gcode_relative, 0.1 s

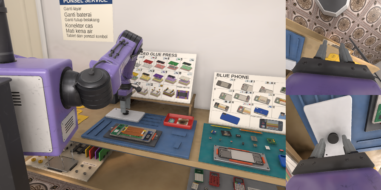R 608 -277 63, 0 1 -100, -95 30 0, 56. L 327 73 141, 0 0 -100, 0 100 0, 40. Camera -515 -399 527, 95 2 -32, 2 -100 1

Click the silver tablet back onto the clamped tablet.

T1 G91 G1 X0.0 Y0.0 Z-5.1
